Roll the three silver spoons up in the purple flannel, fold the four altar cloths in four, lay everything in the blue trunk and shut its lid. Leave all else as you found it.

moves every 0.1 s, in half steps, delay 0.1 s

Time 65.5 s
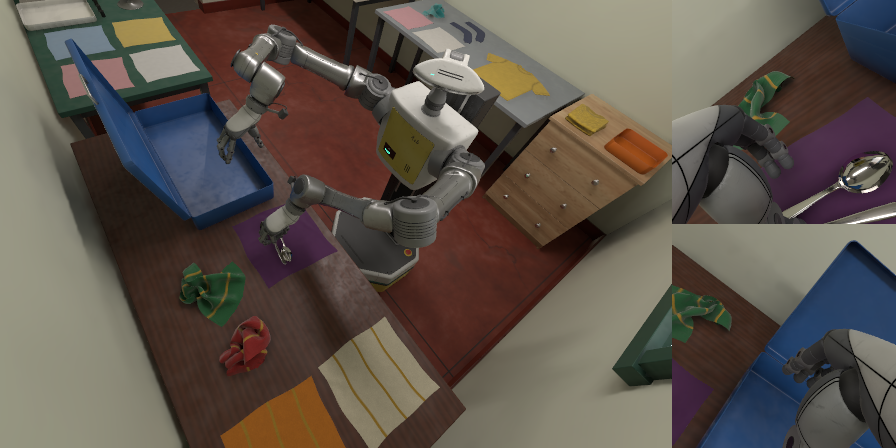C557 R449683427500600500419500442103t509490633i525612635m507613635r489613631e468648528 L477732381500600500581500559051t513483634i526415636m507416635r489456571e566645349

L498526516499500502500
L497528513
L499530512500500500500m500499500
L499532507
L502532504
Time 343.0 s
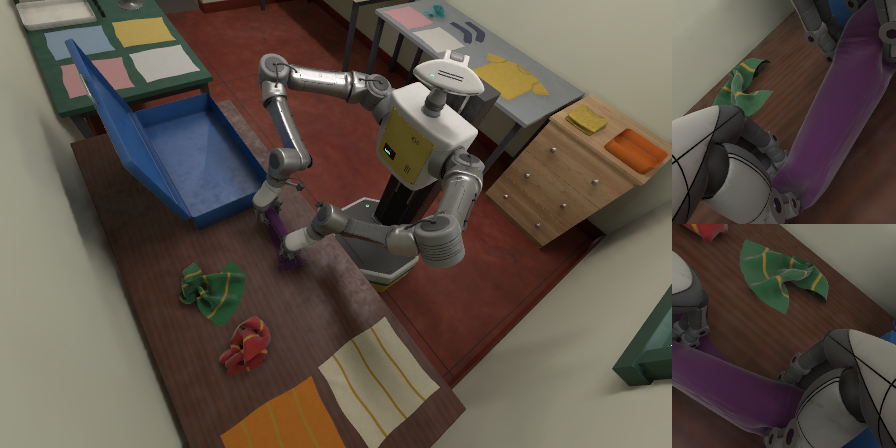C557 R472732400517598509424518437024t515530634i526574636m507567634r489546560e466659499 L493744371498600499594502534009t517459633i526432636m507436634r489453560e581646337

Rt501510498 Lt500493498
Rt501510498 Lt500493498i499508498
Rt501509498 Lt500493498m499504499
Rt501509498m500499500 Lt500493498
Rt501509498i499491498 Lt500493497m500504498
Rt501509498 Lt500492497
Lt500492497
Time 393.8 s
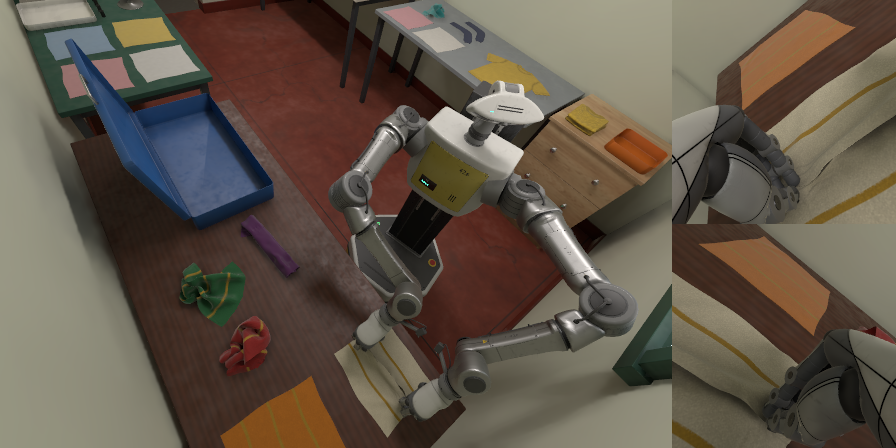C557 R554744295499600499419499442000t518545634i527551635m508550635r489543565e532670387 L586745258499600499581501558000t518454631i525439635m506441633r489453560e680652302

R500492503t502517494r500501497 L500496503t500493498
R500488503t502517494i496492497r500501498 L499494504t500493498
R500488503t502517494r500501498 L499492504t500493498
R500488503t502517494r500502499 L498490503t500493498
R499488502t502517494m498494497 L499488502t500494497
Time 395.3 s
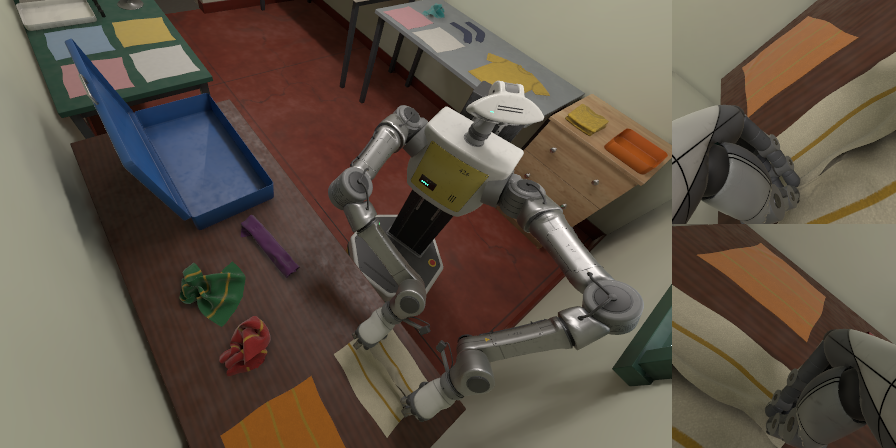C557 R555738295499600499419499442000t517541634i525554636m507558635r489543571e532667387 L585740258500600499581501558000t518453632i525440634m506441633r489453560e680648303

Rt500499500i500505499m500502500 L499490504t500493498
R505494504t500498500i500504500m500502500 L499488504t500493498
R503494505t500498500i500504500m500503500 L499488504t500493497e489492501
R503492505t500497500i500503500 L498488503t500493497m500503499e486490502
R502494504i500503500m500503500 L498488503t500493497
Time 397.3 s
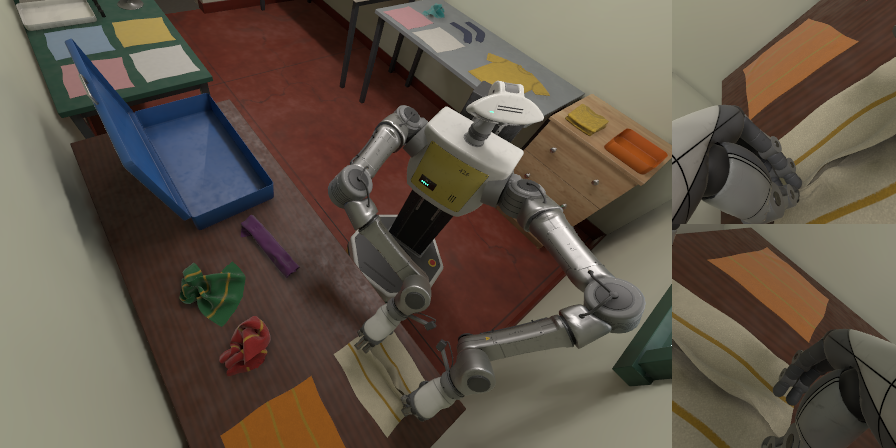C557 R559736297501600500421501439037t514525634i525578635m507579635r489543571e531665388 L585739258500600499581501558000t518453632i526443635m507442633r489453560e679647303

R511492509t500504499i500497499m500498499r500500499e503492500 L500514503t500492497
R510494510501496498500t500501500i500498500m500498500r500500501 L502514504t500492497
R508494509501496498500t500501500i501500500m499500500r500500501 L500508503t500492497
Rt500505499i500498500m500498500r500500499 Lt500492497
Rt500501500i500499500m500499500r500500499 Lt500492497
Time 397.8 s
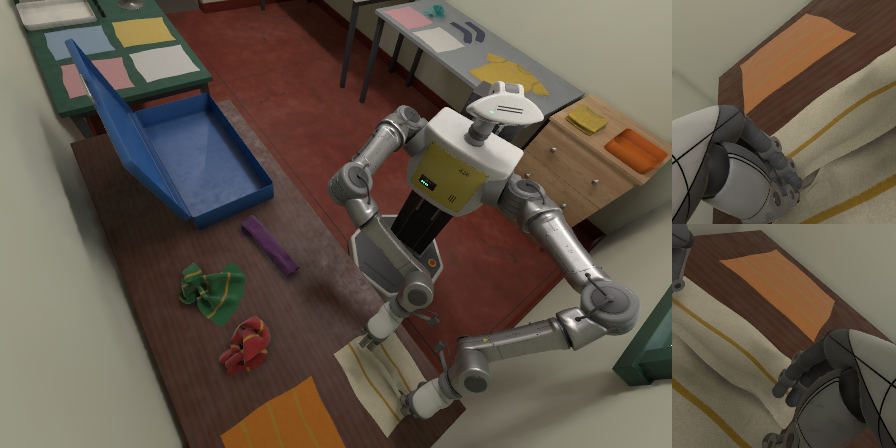C557 R561735299502600501423502436034t515527634i526577635m507577635r489543572e531663388 L585742258500600499581501558000t518453632i526443634m507443634r489453560e679650303

Rt500501500 Lt500492497
Rt500497500i500501500r500500501 Lt500492497
Rt500501500i500499500 Lt500494498i499504499m500503499r500501501
R500498503t500506499i500497500m500497500r500500499 Lt499499500i499501500m500501500r500502505
R502498504500498500500t501512498i499494499m500495499r500500497 Lt498508501i500495500m500495501r500502507
Rt501512497i499494499m500494498r500500497 Lt499507502i500495501m500496502r500503508
R503496505501498498500t499494501i500502500m500501500r500500501 L502498504t498509502i500495501m500494502r500501507
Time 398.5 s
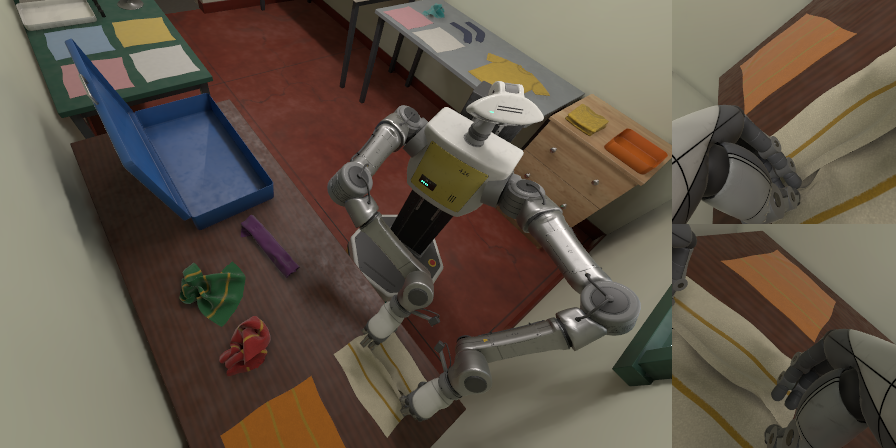C557 R562735299502600501424502435017t517537632i525571634m507571634r489544569e531663388 L585742258500600499581501558003t517458634i526440635m507439635r489456567e679650303

R506496505501498498500i501504501m500503501 Lt499505501i500496501m500497501r500501504
R506496505500496500500 Lt499504500i500496500m500496500
R508496506498496499500r500500501 L502498504
R507496508498496499500
R509496507 L502496504
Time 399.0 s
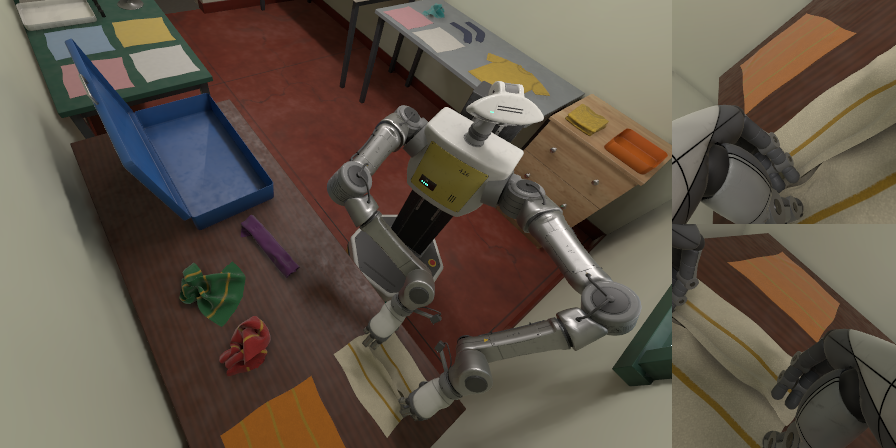C557 R563734300502600501426503433031t515527634i526574635m507574635r489543571e530663389 L585742258500600499581501558014t516464635i526434636m507434636r489457571e680650303

R511496509500496500500 L502492504t500503500i500498500m500497500
R514494508500494500500 L502486504i500497500
R517494514500494500500 L503474505
R522492517500494500500 L505462507m500499500
R524492519500494500500 L508462506t500502500i500498500m500498500
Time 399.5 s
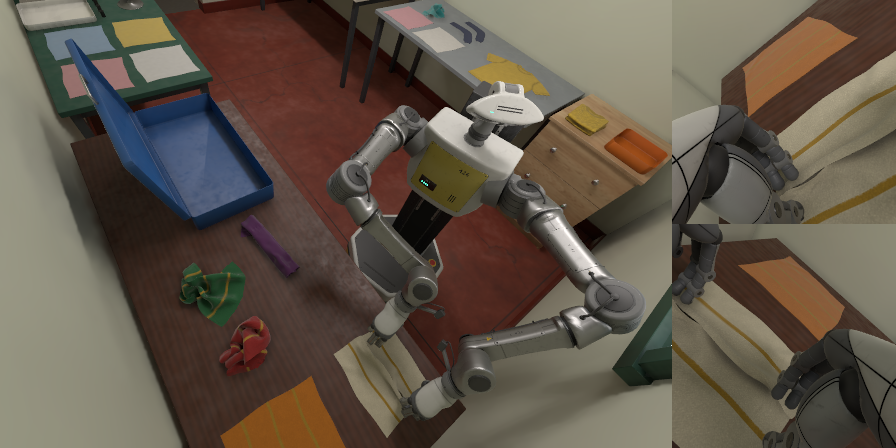C557 R567733302502600502429503430031t515527634i526574635m507574635r489543571e530662389 L586738259499600499581501558019t516467634i526431636m507431636r489457571e681647304

R523492516501494498500 L511470506t499506500i500495500m500494500
R522494515501494498500 L518480509501502498500i500494500e505480507
R520496516500492500500 L524484514i500496500e509478507
R519494518500492500500 L535486520502504497500e521480509
R519494518501494498500 L544490525504506495500
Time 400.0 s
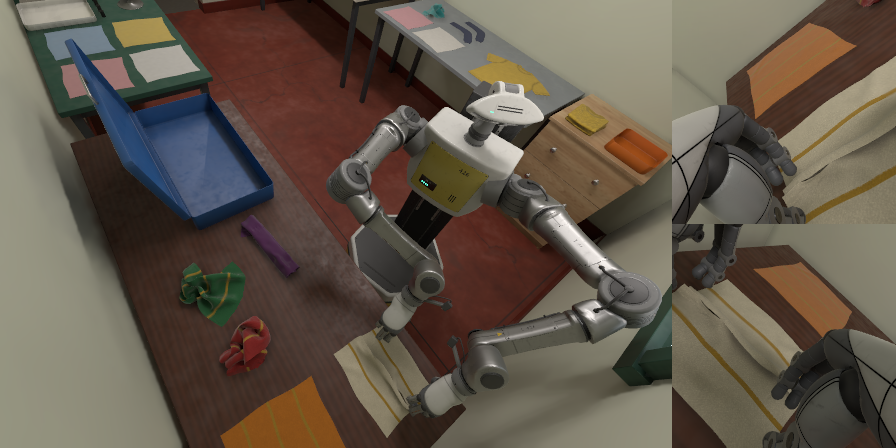C557 R573732306502600502433503425031t515527634i526574635m507574635r489543571e530661389 L592732261500600500582500557031t515473634i526425636m507426636r489457571e686641306

R520494516501494498500 L552494528505508494500
R519496515501492498500 L558494530505510494500e545498510
R513496513 L544496525504508495500
R507498508501498498500 L522498515
hold
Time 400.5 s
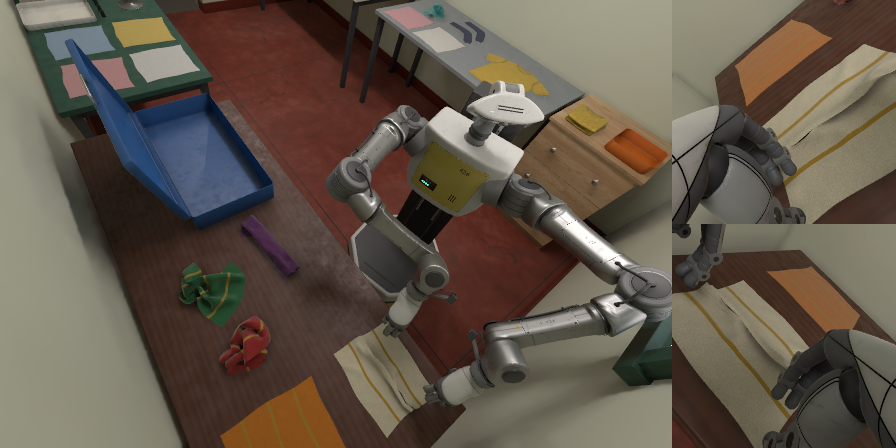C557 R577732309503600503437505423031t515527634i526574635m507574635r489543571e529660390 L603731266504600503586495551031t515473634i526425636m507426636r489457571e697640309

hold
hold
R500496503
hold
R500496503
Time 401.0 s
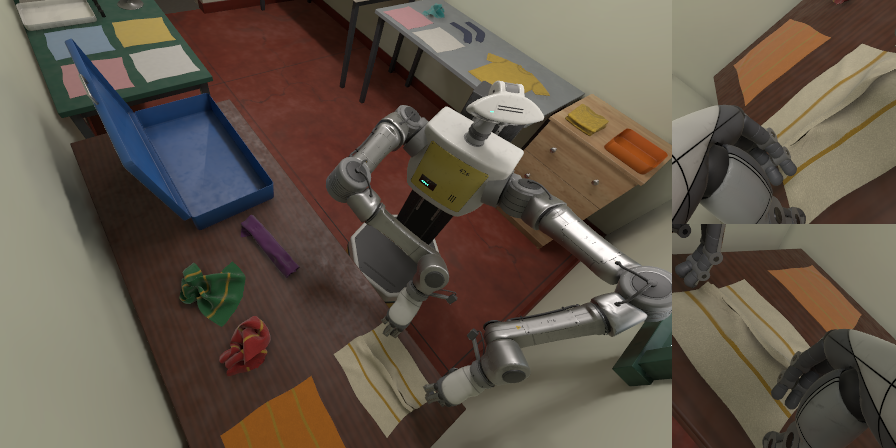C557 R577731309504600504437505423031t515527634i526574635m507574635r489543571e529660390 L603731266504600503586495551031t515473634i526425636m507426636r489457571e696640309

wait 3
R500498500 L502498501
R500498497 L501498498 B498500498
R501498493500498500500 L504498495500498500500 B496501496
R502496491 L505498494 B494502494
R503496487499498502500 L507496491500496500500 B492502493
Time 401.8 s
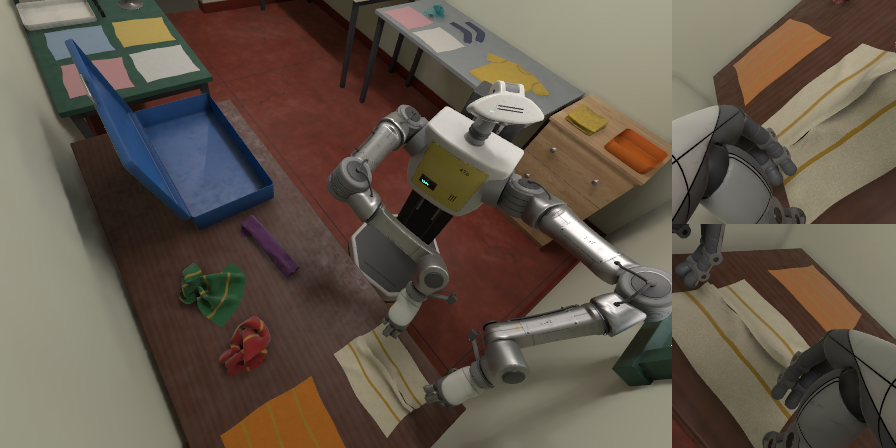C557 R577731308504600504437505423031t515527634i526574635m507574635r489543571e531660391 L603732266504600503586495551031t515473634i526425636m507426636r489457571e696640309

R504498482499496502500 L508498486 B490502492
R502498481500496500500 L508498483498496499500 B488502491
R502498478500496500500 L508496481498496499500 B487503489
R503498474498494499500e521500486 L509498479500494500500 B486503488
R504498472498494499500e521502486 L510496477499494502500 B485504487
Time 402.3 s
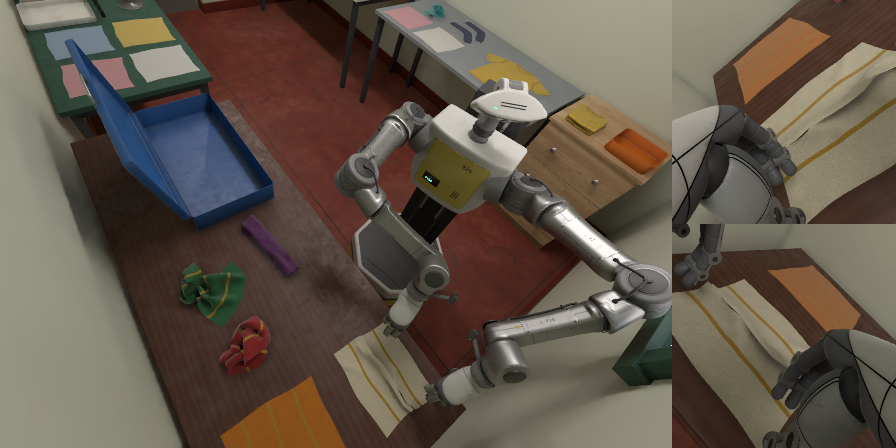C557 R577732309503600504437505422031t515527634i526574635m507574635r489543571e537661396 L603731266505600503585494552031t515473634i526425636m507426636r489457571e696640311

R502496471500494500500 L513498477499494502500 B484504487
R502498471499494502500 L513496477500494500500 B484504486
R505498471497494500500 L511498476500494500500 B484503486
R502498471498496499500 L509498476498496499500 B484503486
R502498471498496499500 L511498476498494499500 B484504487
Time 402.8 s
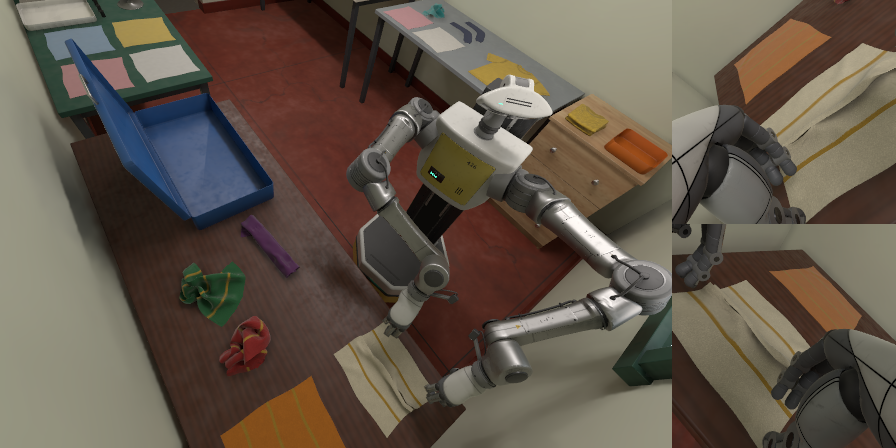C557 R578731309503600504437505422031t515527634i526574635m507574635r489543571e546662403 L604732266504600503586495552031t515473634i526425636m507426636r489457571e696641313

R504498472500494500500 L512496479 B485504487
R505498474499494502500 L512498479500494500500 B486503488
R503496477 L509498482 B487503489
R499498482497496500500 L507498485500496500500 B488503490
R501498483498496499500 L508496486499496502500 B490502491
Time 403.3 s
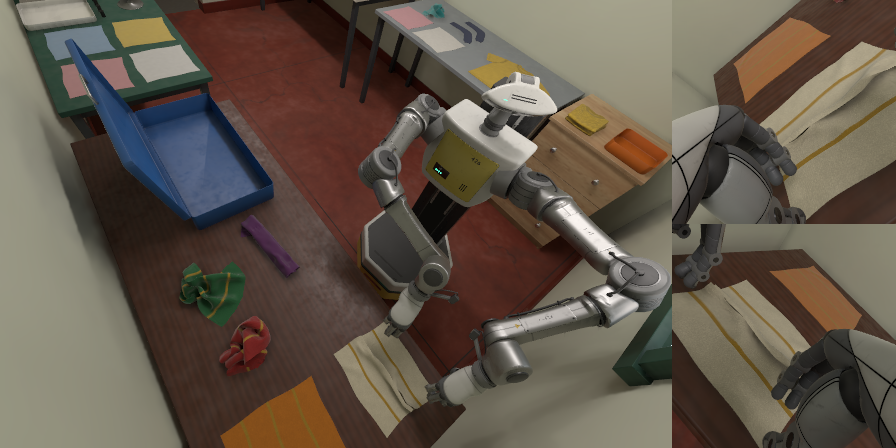C557 R578731309503600504437505422031t515527634i526574635m507574635r489543571e556664409 L604732267504600504586494551031t515473634i526425636m507426636r489457571e695642315

R501498486500496500500 L507498488e488498499 B492501493
R502498491 L503496492498498499500e488498499 B494501494
R501498496 L501496496e487502497 B495501496
R501498498
hold
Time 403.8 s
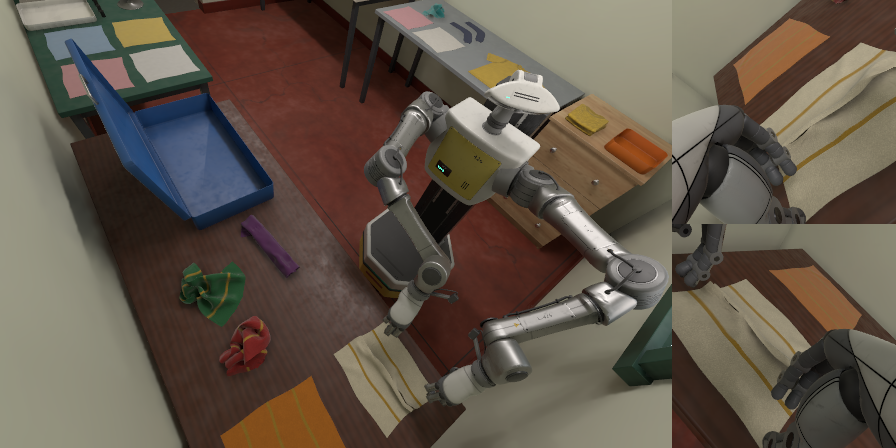C557 R578732309503600504437505422031t515527634i526574635m507574635r489543571e560665411 L604732267505600503586494551031t515473634i526425636m507426636r489457571e695641317

hold
hold
hold
hold
R499512504502500497500 L502512504502500497500
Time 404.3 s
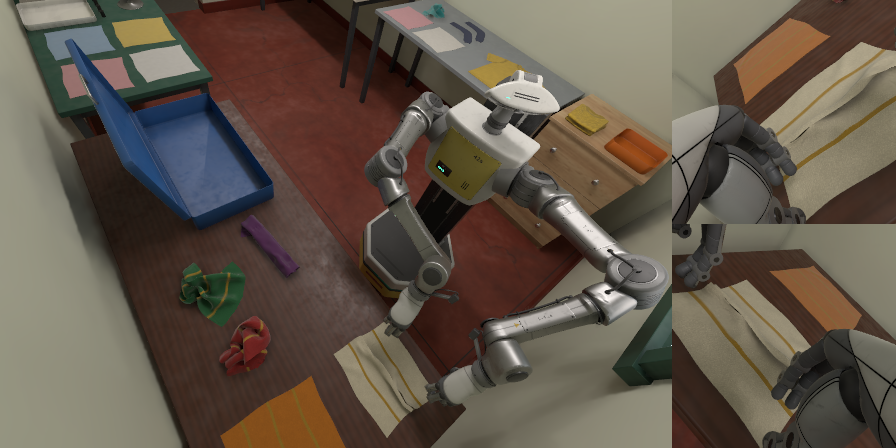C557 R578731309503600504437505422031t515527634i526574635m507574635r489543571e560665411 L604732267505600503586494551031t515473634i526425636m507426636r489457571e695641317

R498528506507500495500 L502528501502500494500
R497534508507500495500 L500534500502500494500
R498530506 L500528500501502496500
R499524504501500498500 L502522504
R502518504 L502516504500500500500
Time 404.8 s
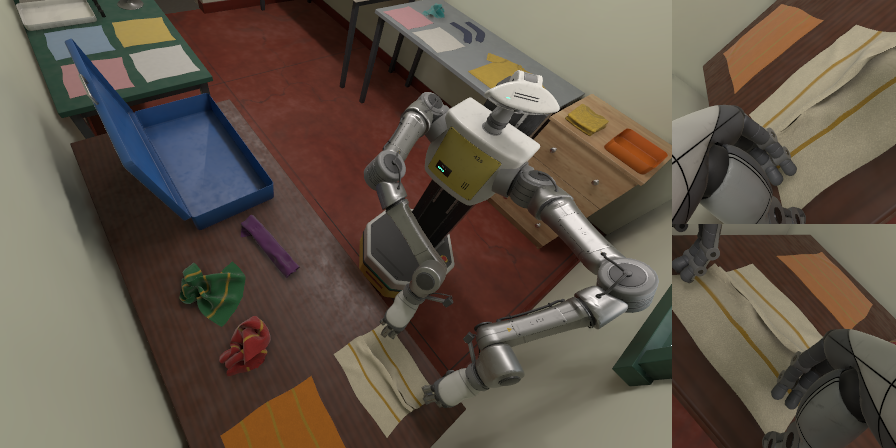C557 R578739310507599508437510423031t515527634i526574635m507574635r489543571e560670410 L605739266509599505586490551031t515473634i526425636m507426636r489457571e691644315

R502516504 L502516504
R500514503 L500514503
R499512502 L499512504
R499508504 L499508504
hold
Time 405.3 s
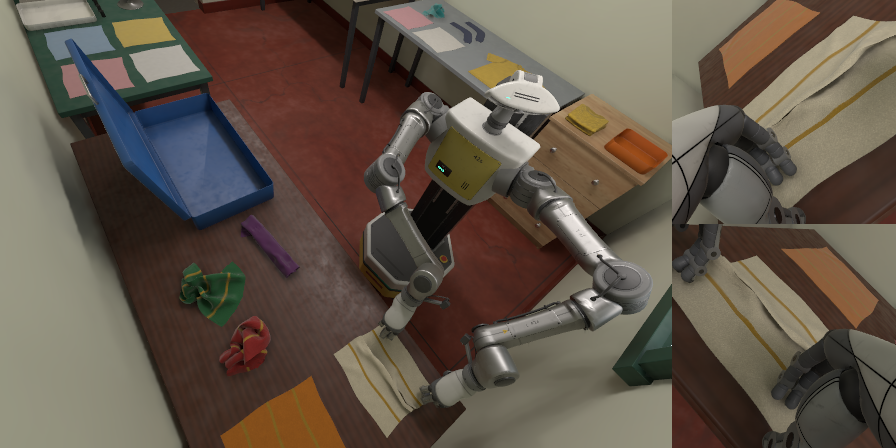C557 R578743310507599508437510423031t515527634i526574635m507574635r489543571e561673410 L605743266509599505586490551031t515473634i526425636m507426636r489457571e690646315

R500498503
hold
R500498503
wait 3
R499500504
hold
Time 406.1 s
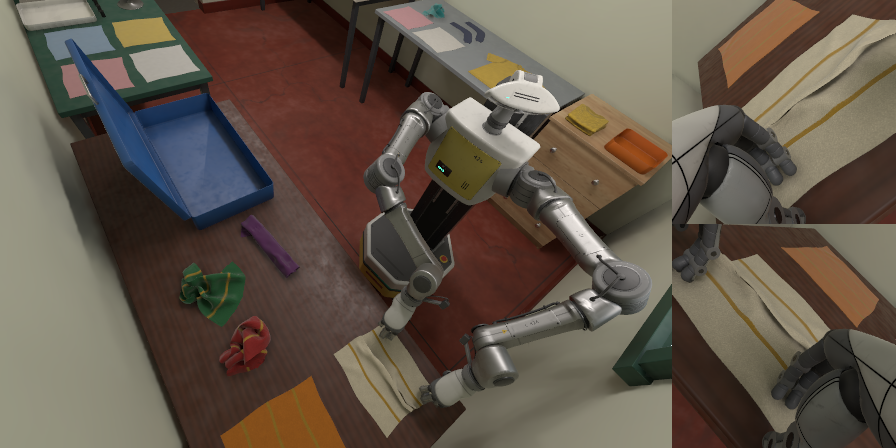C557 R578744310507599508437510423031t515527634i526574635m507574635r489543571e560673410 L605743266509599505586490551031t515473634i526425636m507426636r489457571e690647315

L500498503
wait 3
R500498503 L502500504
R500500503
hold
hold
L500500503
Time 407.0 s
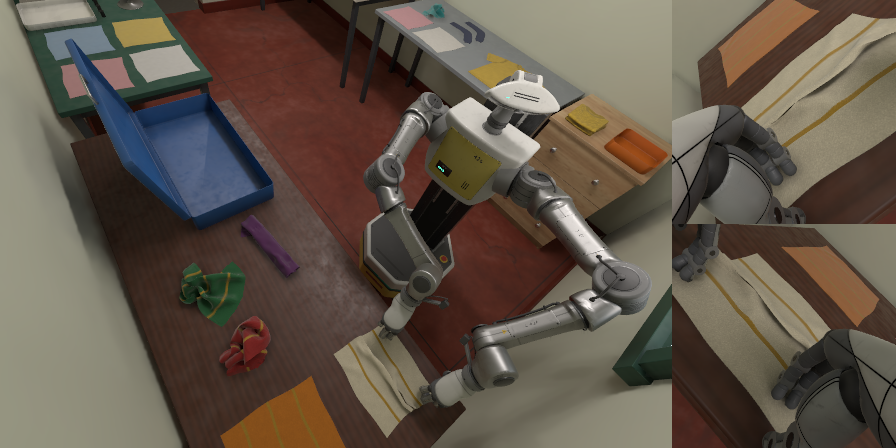C557 R578744310507599508437510423031t515527634i526574635m507574635r489543571e560673410 L605744266509600505586490551031t515473634i526425636m507426636r489457571e690647315

hold
hold
hold
R496500512 L497500513
R489500524 L489500527501500498500
R482500536i499501500 L483502538
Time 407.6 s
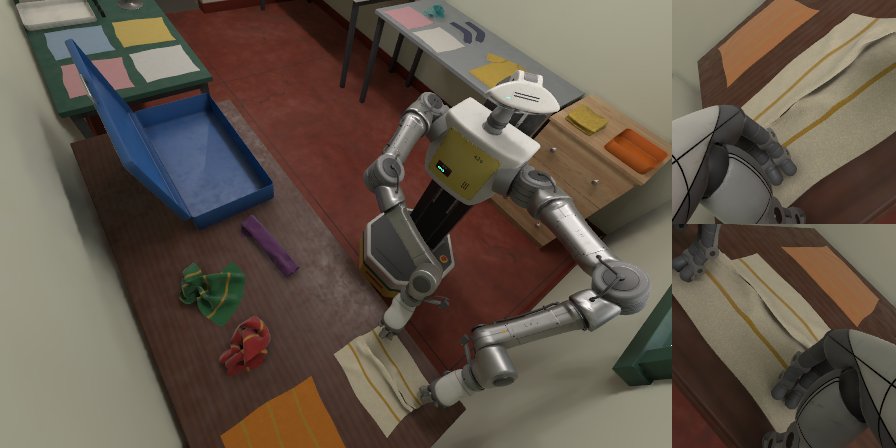C557 R577744311506599508437510423031t515527634i526574635m507574635r489543571e558673411 L605744268508600505586490551031t515473634i526426635m507426635r489457571e690647315

R479500540 L481502544i500499500
R479500540 L482502542
R480500538 L482502542m500499500
R480500538 L481502541
R479500537 L481502541
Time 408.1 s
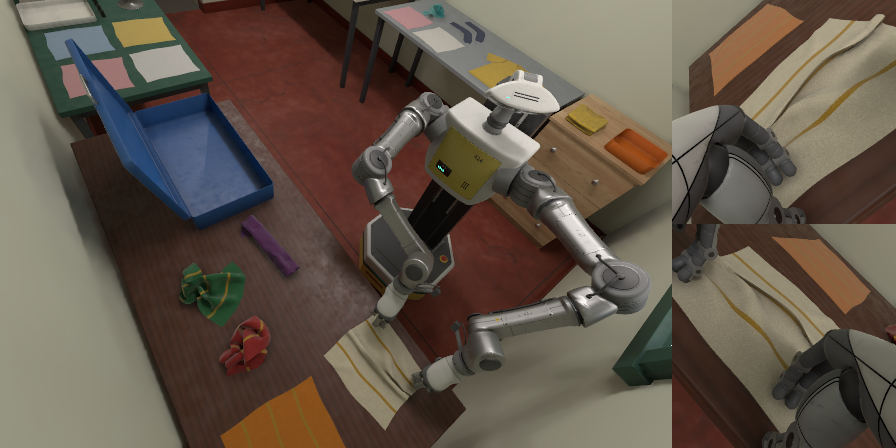C557 R572744320506600507437510423031t515527634i525575635m507574635r489543571e548672418 L600744277509599505585490551031t515473634i525426635m507426635r489457571e690647315

R477500538i501500501 L481502541500502500500i501498501
R477500538 L481502541
R477500538 L481502541501504498500i501497500
R477500538 L481502541501504498500
R477500538503498500500i500501500 L479502542500504500500
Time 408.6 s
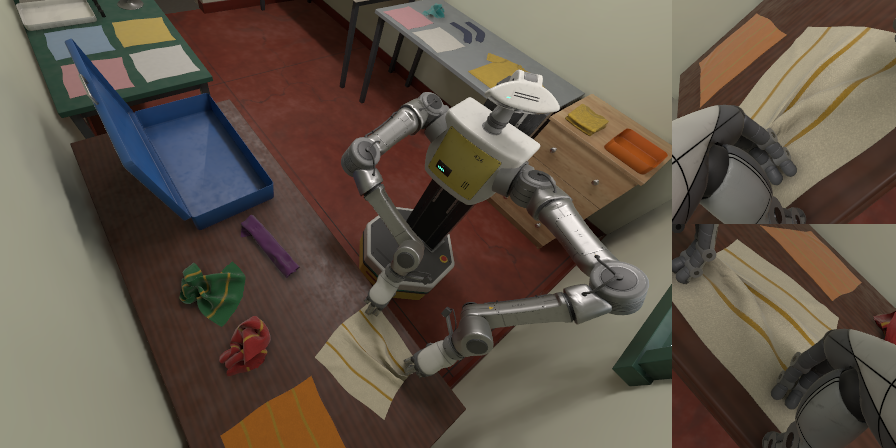C557 R566744329506600507437510423031t515527634i526574636m507574635r489543571e539672426 L595744287509599505586489549031t515473634i526426635m507425635r489457571e688648314

R477500538 L479502542500504500500i500498501
R477500538 L479502542501506498500i500498501
R477500538500498500500 L479502540501506498500
R477500538i499500500 L479502540
R477500538501498498500 L481504541500504500500
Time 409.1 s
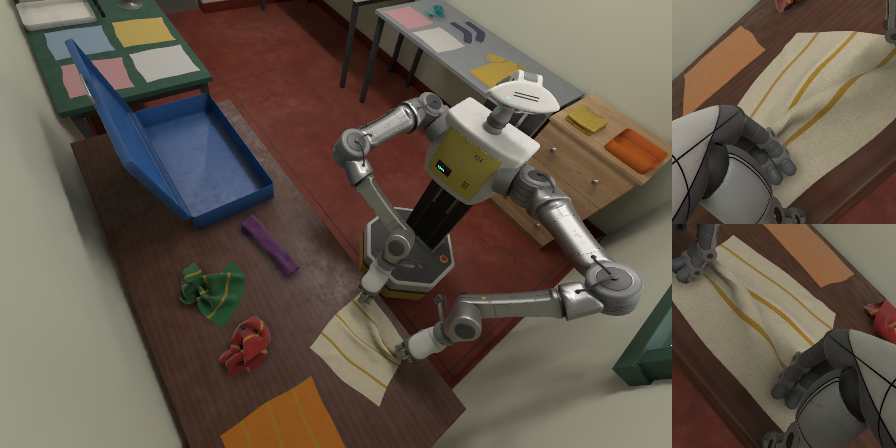C557 R561744339506600508438510422031t515527634i526575636m507574635r489543571e532671435 L589744296510599505588489546031t515473634i525425635m507425635r489457571e685649314

R477500538 L481502541500506500500
R477500538501498498500 L481502541
R477500538500498500500 L481502541501504498500
R477500538 L481504541501504498500
R480500538502498501500 L481504541500504500500
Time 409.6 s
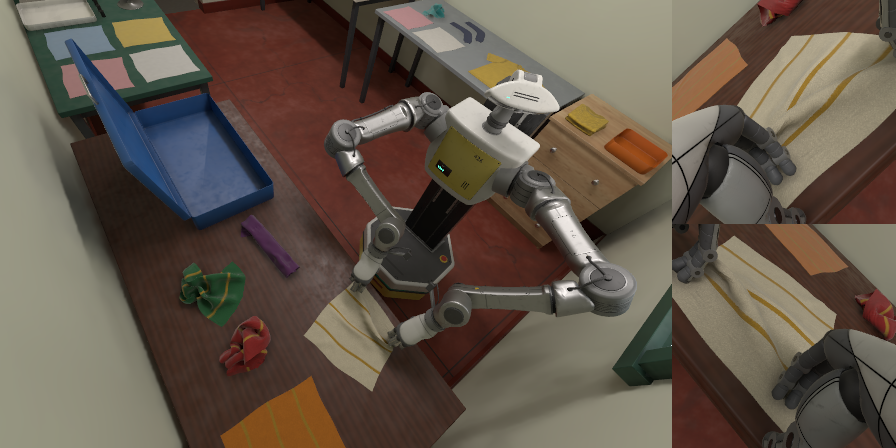C557 R555744348506600508440510421031t515527634i525575636m507574635r489543571e525671444 L584744306510599505590489543032t515473634i525425635m507425635r489457571e682650314

R480500538i500500499 L482502539500504500500i501498501
R479500537 L483502540501504498500
R479500540501498498500 L482504542
R480500538 L482504542
R480500538i501500500 L482502542500502500500
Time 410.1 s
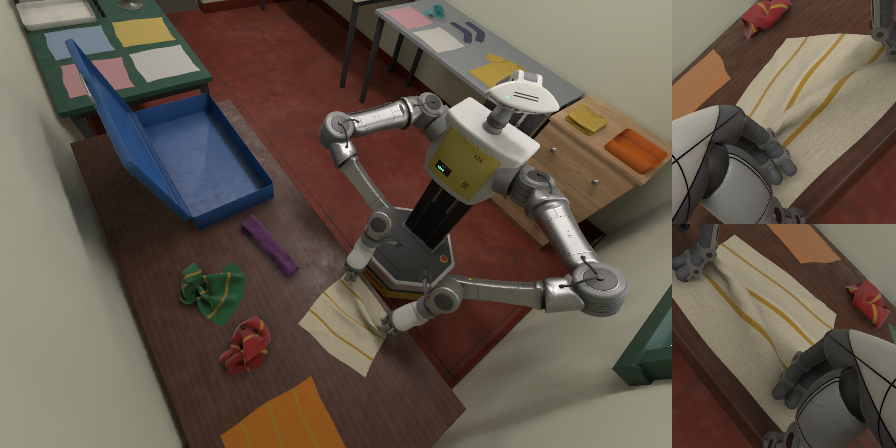C557 R549744358506599508441510420031t515527634i525575635m507574635r489543571e520671453 L579744315510599504591489541031t515473634i526426635m507425635r489457571e677651314

R482502539 L485502542
R486502540i501500501 L487502543i500497501
R488500541m500501501 L488502544
R488500544i500501501 L490502545
R491502534 L492502537i501498500
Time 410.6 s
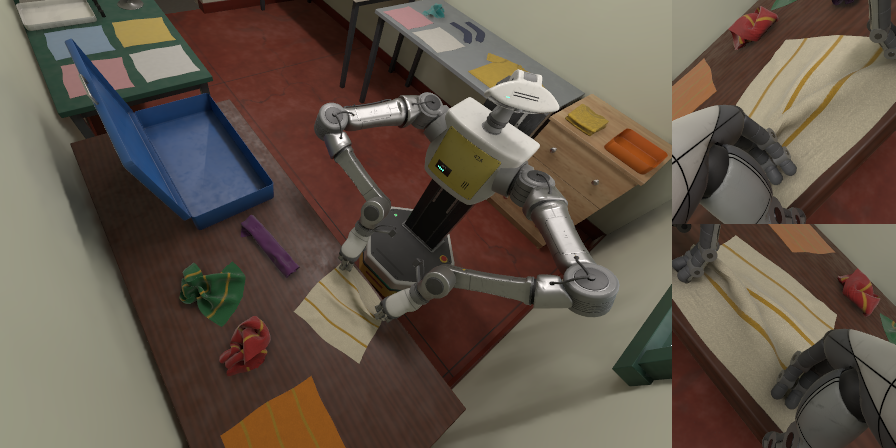C557 R545744368506599508441510420031t515527634i526574635m507575635r489543571e516671463 L576744325509599504591490540032t515473634i525425636m507425635r489457571e673653314

R496502518i499500500
Ri499500500
R500502503 Li500499500
Rm500500499 L502502504
R503502505498500503500 L506504505499502502500
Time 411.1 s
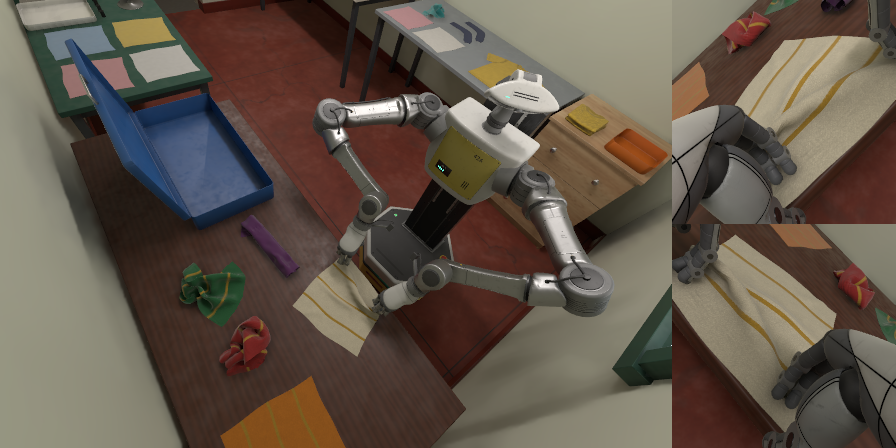C557 R544744371506599508441510420031t515527634i526575635m507575636r489543571e516671465 L575744329509599504591490540032t515473634i526424636m507425635r489457571e672653314

R510504510492502507500 L514504508495506509500
R516504512485502509500 L520506510493508515500
R516506512483500512500 L517506511491506518500i500501500
R511506509483500512500m500500501 L512506507492502519500
R508506506483500512500e499528507 L509508507491500521500
